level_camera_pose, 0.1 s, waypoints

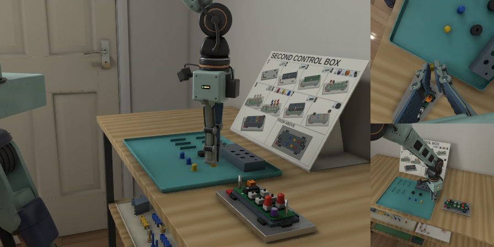R 60 265 801, 0 100 0, 41 0 91, 10. Base. Camera 338, 0 24 97, 100 0 0
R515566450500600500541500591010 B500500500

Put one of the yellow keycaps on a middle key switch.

R525561436500600500541501591000
